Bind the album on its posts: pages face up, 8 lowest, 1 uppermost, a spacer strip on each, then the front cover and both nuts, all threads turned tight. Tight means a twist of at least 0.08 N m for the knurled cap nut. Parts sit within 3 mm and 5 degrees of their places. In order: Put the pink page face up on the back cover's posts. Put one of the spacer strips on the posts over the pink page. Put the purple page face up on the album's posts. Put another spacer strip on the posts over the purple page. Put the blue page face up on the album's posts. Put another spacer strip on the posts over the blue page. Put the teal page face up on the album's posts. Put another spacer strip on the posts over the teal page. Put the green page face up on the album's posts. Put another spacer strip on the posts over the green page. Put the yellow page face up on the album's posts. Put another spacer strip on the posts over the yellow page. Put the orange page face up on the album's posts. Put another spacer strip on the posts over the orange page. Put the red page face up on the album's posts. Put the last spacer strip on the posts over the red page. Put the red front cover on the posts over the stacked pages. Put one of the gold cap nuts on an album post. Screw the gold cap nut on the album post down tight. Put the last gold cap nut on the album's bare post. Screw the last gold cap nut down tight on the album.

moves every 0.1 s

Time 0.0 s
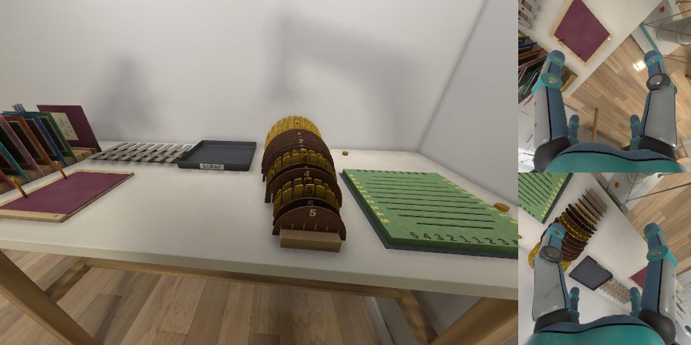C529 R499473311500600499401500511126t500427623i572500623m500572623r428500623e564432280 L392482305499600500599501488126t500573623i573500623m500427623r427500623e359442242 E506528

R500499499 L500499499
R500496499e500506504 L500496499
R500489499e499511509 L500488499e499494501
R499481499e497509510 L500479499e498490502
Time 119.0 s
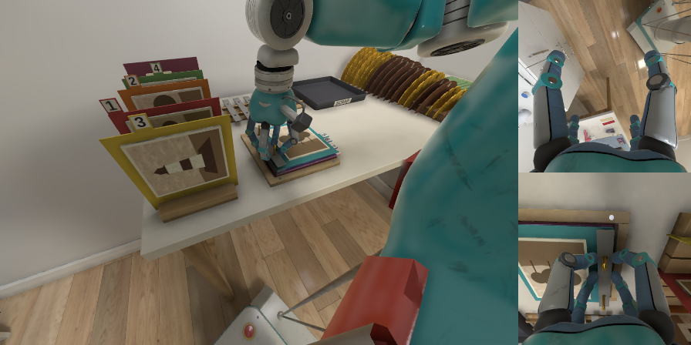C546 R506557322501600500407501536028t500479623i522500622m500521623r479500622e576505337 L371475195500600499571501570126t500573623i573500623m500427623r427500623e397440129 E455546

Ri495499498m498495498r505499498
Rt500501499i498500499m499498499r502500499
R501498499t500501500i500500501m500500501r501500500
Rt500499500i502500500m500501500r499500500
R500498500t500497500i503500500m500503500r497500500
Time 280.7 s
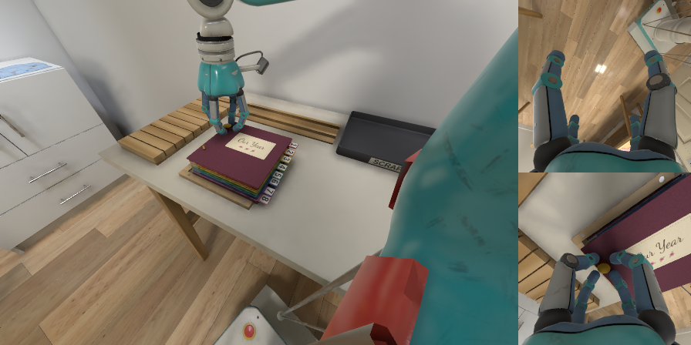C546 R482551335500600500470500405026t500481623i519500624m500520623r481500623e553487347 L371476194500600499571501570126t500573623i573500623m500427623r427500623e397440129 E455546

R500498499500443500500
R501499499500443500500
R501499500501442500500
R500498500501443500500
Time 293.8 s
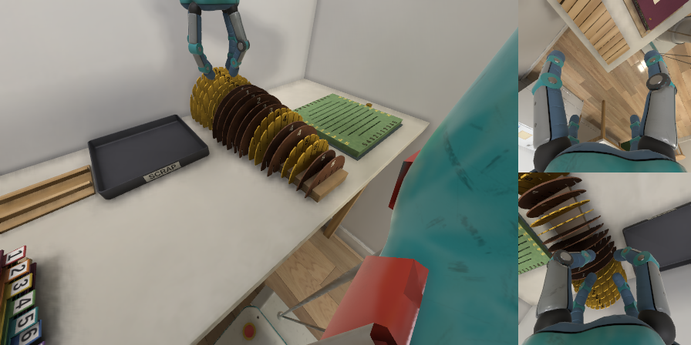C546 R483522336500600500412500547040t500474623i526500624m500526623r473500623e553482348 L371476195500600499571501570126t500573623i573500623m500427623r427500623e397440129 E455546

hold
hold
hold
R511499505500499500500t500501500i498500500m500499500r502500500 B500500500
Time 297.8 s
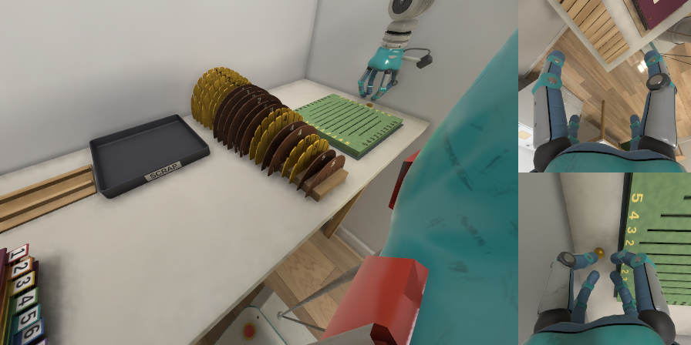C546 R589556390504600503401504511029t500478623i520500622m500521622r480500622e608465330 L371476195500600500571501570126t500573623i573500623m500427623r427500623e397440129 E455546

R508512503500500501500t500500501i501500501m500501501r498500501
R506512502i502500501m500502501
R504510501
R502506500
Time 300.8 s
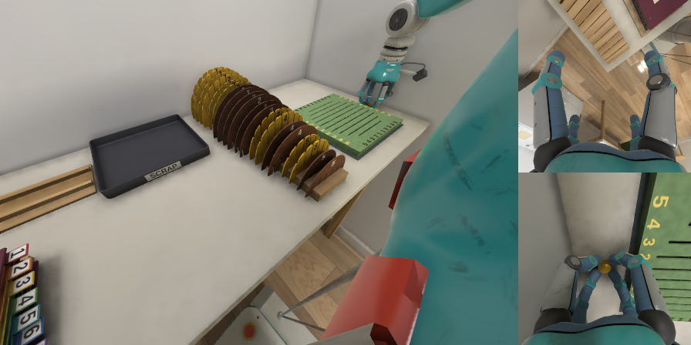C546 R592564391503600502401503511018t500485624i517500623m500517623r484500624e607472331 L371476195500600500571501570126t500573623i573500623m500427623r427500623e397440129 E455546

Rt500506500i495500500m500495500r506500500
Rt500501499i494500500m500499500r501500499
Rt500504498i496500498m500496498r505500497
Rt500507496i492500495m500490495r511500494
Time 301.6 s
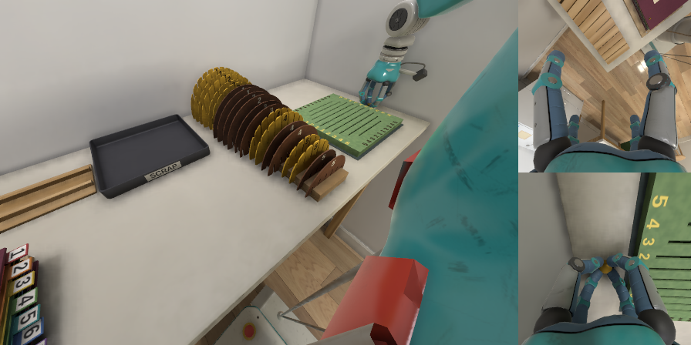C546 R592564391503600502401503511013t500489623i513500623m500515623r487500623e607472331 L371476195500600500571501570126t500573623i573500623m500427623r427500623e397440129 E455546

R498487498m500488494
R493474495500498500500
R478467489500491500500
R463466484500485501500
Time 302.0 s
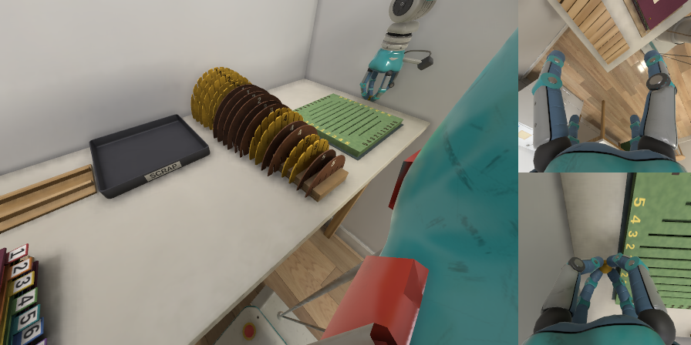C546 R588555389503600502400503505013t500489623i513500623m500515623r487500623e608464330 L371475195500600500571501570126t500573623i573500623m500427623r427500623e397440129 E455546

R454466481499481501500
R450468479499479501500
R449472479499478500500
R447475479499478500500
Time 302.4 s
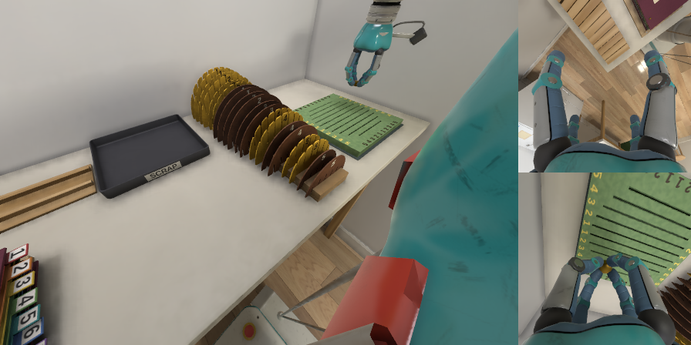C546 R569543381502600503402503479013t500489623i513500623m500515623r487500623e607455330 L371476195500600500571501570126t500573623i573500623m500427623r427500623e397440129 E455546

R445479479499478501500
R445481479499478501500
R444484479499478500500
R443485479499478500500
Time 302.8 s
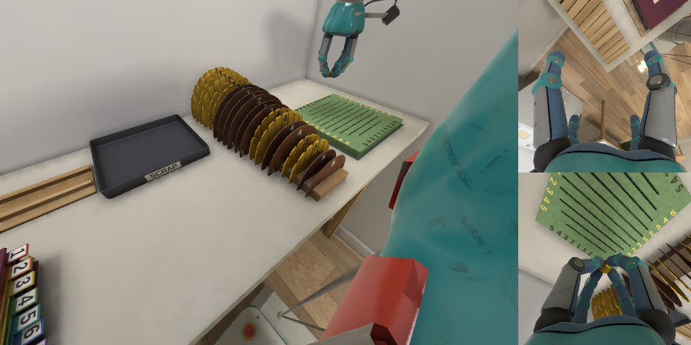C546 R542533371501600502417502444013t500489623i513500623m500515623r487500623e602462335 L371475195500600500571501570126t500573623i573500623m500427623r427500623e397440129 E455546

R443485478499477501500
R444485478499477501500
R445485478499478500500
R447485479499478500500
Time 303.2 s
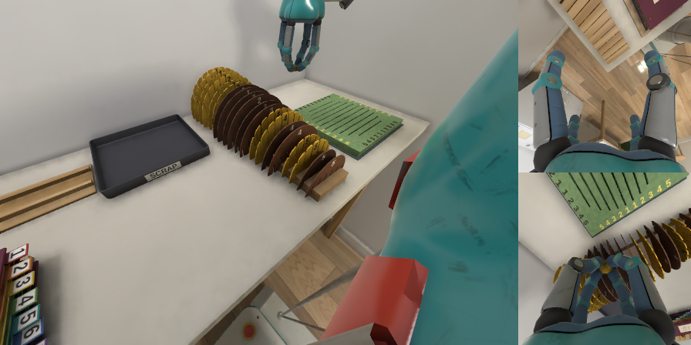C546 R517527361500600501441501419013t500489623i513500623m500515623r487500623e587474343 L371475195500600500571501570126t500573623i573500623m500427623r427500623e397440129 E455546

R456486482499481501500
R467488487499486501500
R483492493500493500500
Ri489501494m500487493r512501494
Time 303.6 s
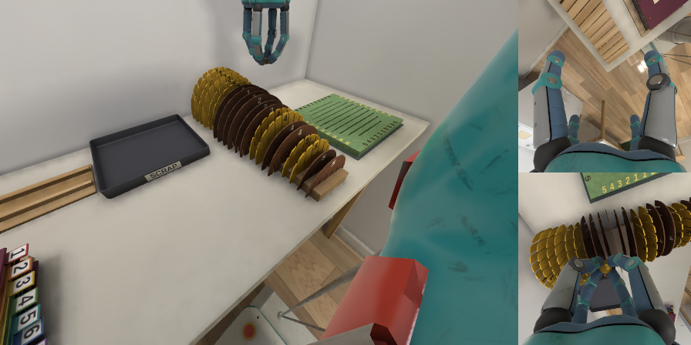C546 R503523356500600500460500408013t500489623i513500623m500515623r487500623e574478347 L371476195500600500571501570126t500573623i573500623m500427623r427500623e397440129 E455546

R501499499
hold
hold
hold
B500500502
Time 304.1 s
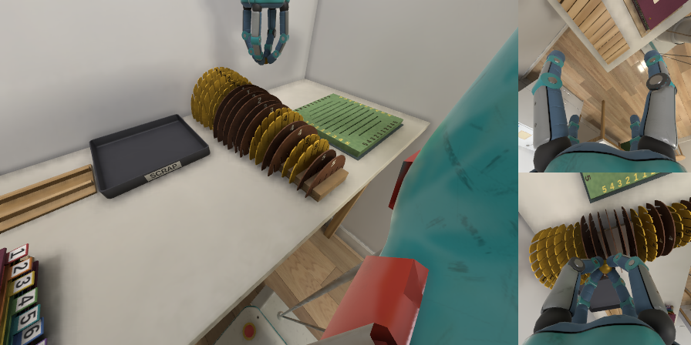C546 R503523356500600500460500408013t500489623i513500623m500515623r487500623e574478347 L371476195500600500571501570126t500573623i573500623m500427623r427500623e397440129 E455546

B498500509
B496500520
R500498498 B495500531
L502498497 B493501541
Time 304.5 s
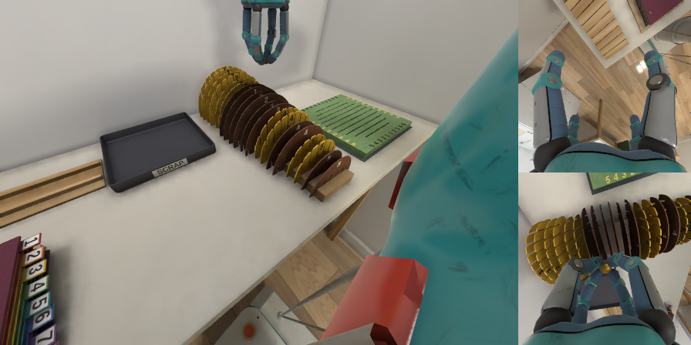C546 R503523356500600500460500408013t500489623i513500623m500515623r487500623e574478347 L371475195500600500571501570126t500573623i573500623m500427623r427500623e397440129 E455546

B491502549
B490503558
R500499500 L500499499 B489504567
R499499500 B488506575
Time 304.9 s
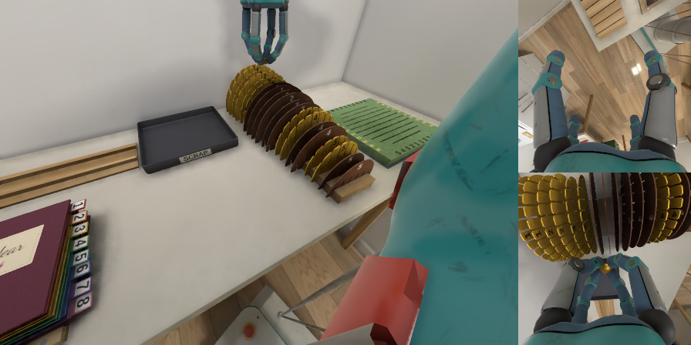C546 R502523356500600500460500408013t500489623i513500623m500515623r487500623e574478347 L371475195500600500571501570126t500573623i573500623m500427623r427500623e397440129 E455546

R499499500500499500500 L500499499 B487507582
L500499499 B487509590
R500499499 B487510596
B487512600
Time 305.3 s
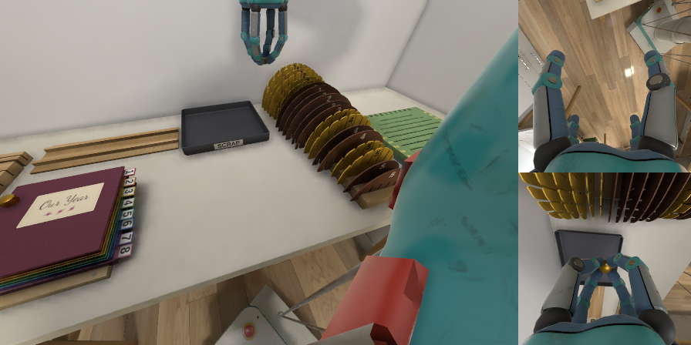C546 R502523356500600500461500408013t500489623i513500623m500515623r487500623e573478347 L371476194500600500571501570126t500573623i573500623m500427623r427500623e397440129 E455546

B488514602
R499498500 L500499499500499500500 B489515603
B490517598
Ri489501495m499487494r513501494 B491519591
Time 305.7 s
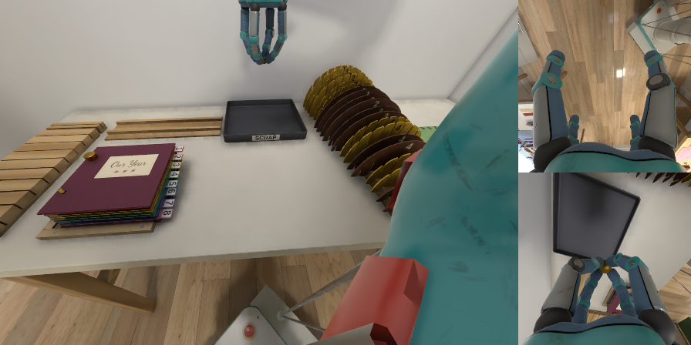C546 R502522355500600500461500408013t500489623i513500623m500515623r487500623e570478349 L371476194500600500571500571126t500573623i573500623m500427623r427500623e401440125 E455546

R501500500i489501495m499487494r513501494 B492521582
Ri489501495m499487494r513501494 L500499501 B492522571
Ri489501494m499487493r512501493 B493524561
Ri489501494m499487493r512501494 B495526552
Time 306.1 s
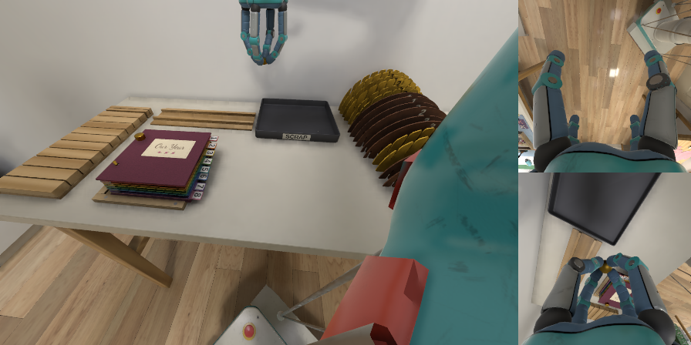C546 R502523355500600500461500408013t500489623i513500623m500515623r487500624e573478347 L371476194500600500571500571126t500573623i573500623m500427623r427500623e397440129 E455546

R500499500i489501494m499487493r512501494 B497527539
R500499500i489501495m499487494r512501494 L499499501500501500500 B498528520
R502499501i489501495m499487494r512501494 L500499502
R503498500500501500500i489501495m499487494r512501494 L501498501
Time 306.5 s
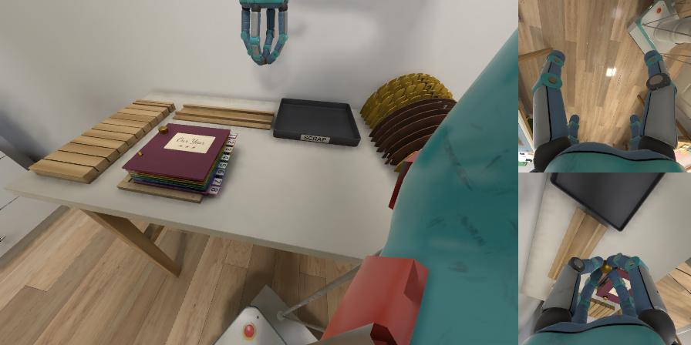C546 R502523355500600500461500408013t500489623i513500623m500515623r487500623e574478347 L371476195500600500571500570126t500573623i573500623m500427623r427500623e398440128 E455546

Ri489501494m499487493r512501494
Ri489501494m499487493r512501494
Ri489501494m499487493r512501494
Ri489501495m499487494r512501494
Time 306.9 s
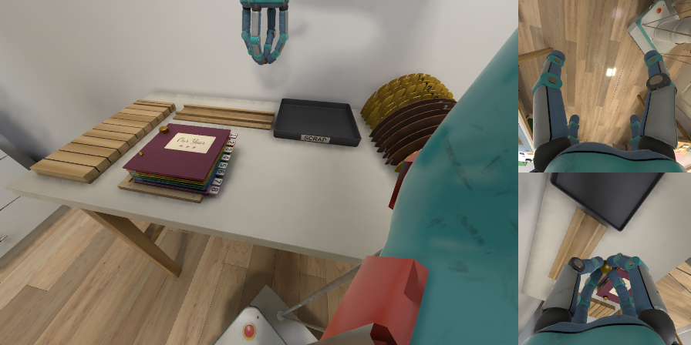C546 R502523355500600500460500408013t500489623i513500623m500515623r487500623e574478347 L371475195500600500571501570126t500573623i573500623m500427623r427500623e397440129 E455546

Ri489501495m499487494r512501494
Ri489501495m499487494r512502494
Ri489502494m499487493r512502494 L501499500
Ri489502494m499487493r512502494
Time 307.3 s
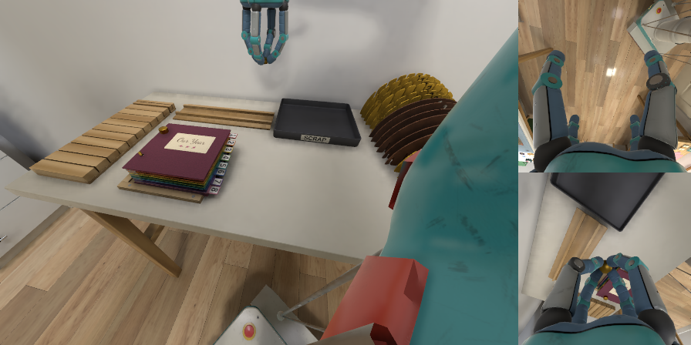C546 R502523356500600500460500408013t500489623i513500623m500515623r487500623e574478347 L371476195500600500571501570126t500573623i573500623m500427623r427500623e397440129 E455546

R498499497500498500500i489502494m499487493r512502494 B500500501
R492500493500493500500i489502495m499487494r512502494
R483501489500486500500i489502495m499487494r512502494 L500499499
R475501483500479500500i489502495m499487494r513502494 L501498497
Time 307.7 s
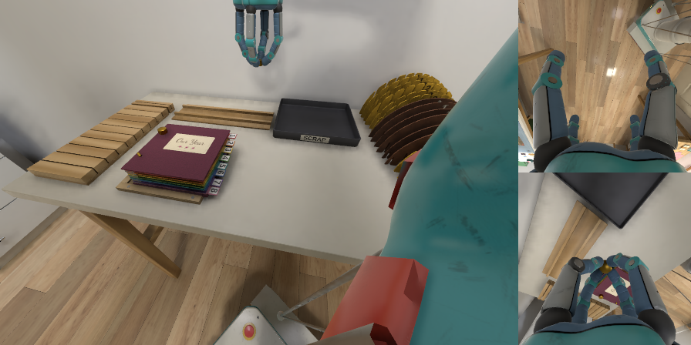C546 R500523354500600500467500406013t500489623i513500623m500515623r487500623e570479347 L371476195500600500571501570126t500573623i573500623m500427623r427500623e397440129 E455546

R469500478500474500500i489502494m499487493r513502494 L501498496
R466500477500471500500i489502494m499487493r513502494
R465500476500470501500i489502494m499487493r513502493
R464500474500469501500i489502495m499487494r513502494 L501499500
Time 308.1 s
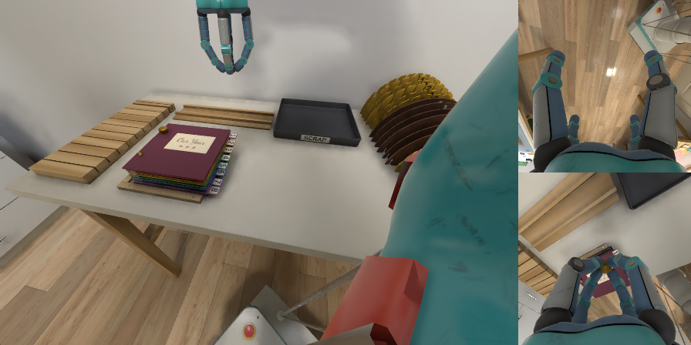C546 R486524345500600500507500400013t500489623i513500623m500515623r487500624e555482348 L371475194500600500571501570126t500573623i573500623m500427623r427500623e398440128 E455546

R465500474500469500500i489502495m499487494r513502494
R464500474500470500500i489502495m499487494r513502494
R464501474500470500500i489502494m499487493r513502493 L500499501
R464503474500470500500t500508496i489502494m499487493r513502493
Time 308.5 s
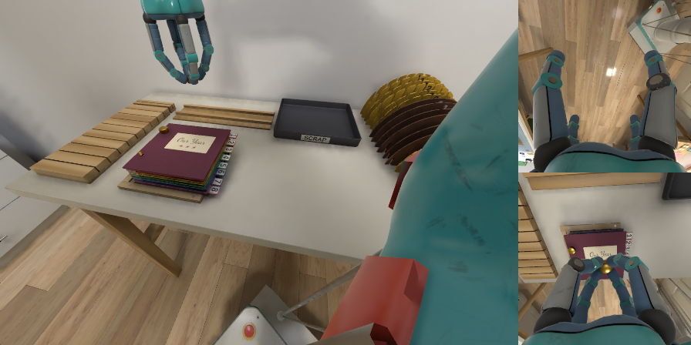C546 R470525333500600500551500414013t500489623i513500623m500515623r487500624e538484346 L371476194500600500571501570126t500573623i573500623m500427623r427500623e397440129 E455546

R464507474500470501500i489502494m499487493r513502493
R464512474500470501500i489502495m499487493r513502493
R466518475500470500500i489502495m499487494r513502494
R469525475500471500500i489502495m499487494r513502494
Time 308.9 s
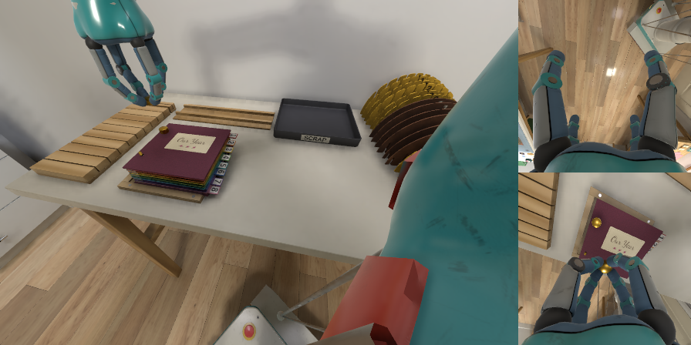C546 R452531321500600499587499451013t500488623i514500623m500515623r487500624e521485340 L371476195500600500571501570126t500573623i573500623m500427623r427500623e397440129 E455546

R474527479500476501500i489502494m499487493r513502493
R483524485500483501500i489502494m499487493r513502493
R491517492501490501500i489502494m499487493r513502493
R497507497i489502495m499487493r513502493
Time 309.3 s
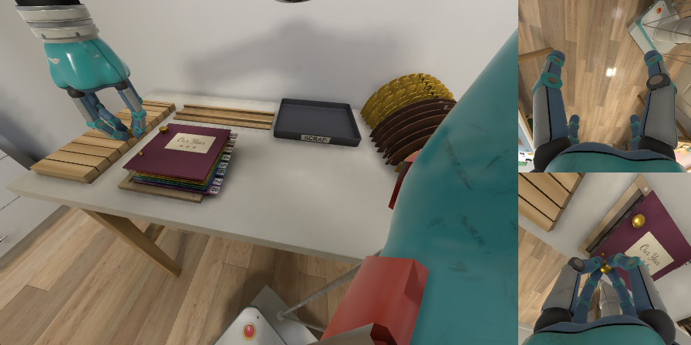C546 R443541314500600500597500476013t500488623i513500623m500515623r487500624e513489334 L371476195500600500571501570126t500573623i573500623m500427623r427500623e397440129 E455546

R500501499i489502495m499487493r513502493
Ri489502495m499487494r513502493
Ri489502495m499487494r513502493
Ri489502494m499487493r513502493
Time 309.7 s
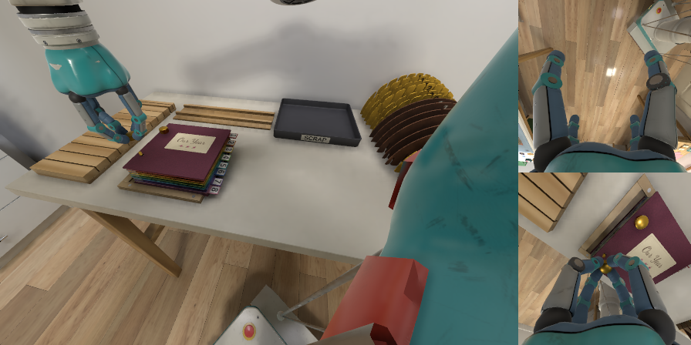C546 R443542314500600500597500476013t500488623i514500623m500515623r487500624e513489334 L371476195500600500571501570126t500573623i573500623m500427623r427500623e397440129 E455546

Ri489502494m499487493r513502493
R501498500i489502494m499487493r513502493
Ri489502495m499487494r513502493
Ri489502495m499487494r513502493
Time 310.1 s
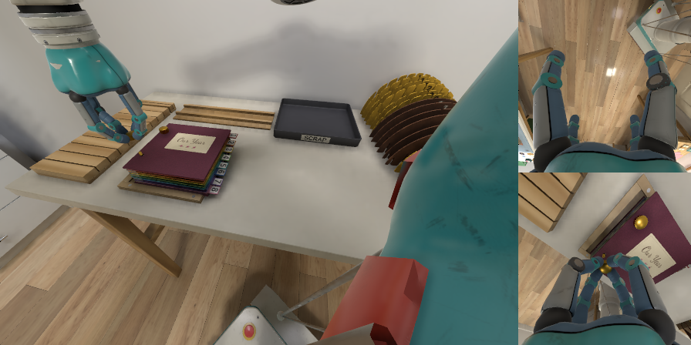C546 R443542314499600500597501476013t500488623i513500623m500515623r487500624e513489334 L371476195500600500571500570126t500573623i573500623m500427623r427500623e397440129 E455546

R501498499i489502495m499487494r513502493
Ri489502494m499487493r513502493
Ri489502494m499487493r513502493
R501501499i489502494m499487493r513502493
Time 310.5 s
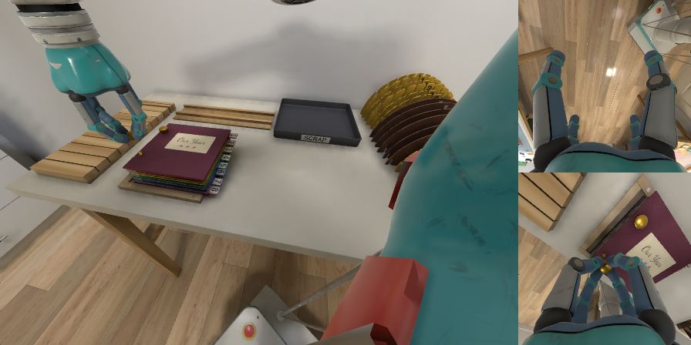C546 R443542314499600500597501476013t500488623i513500623m500515623r487500624e513489334 L371476195500600500571500570126t500573623i573500623m500427623r427500623e397440129 E455546

R501503499i489502495m499487494r513502493
R500504498i489502495m499487494r513502493
R499504498499500499500i489502495m499487494r513502493
R500504498i489502494m499487493r513502493
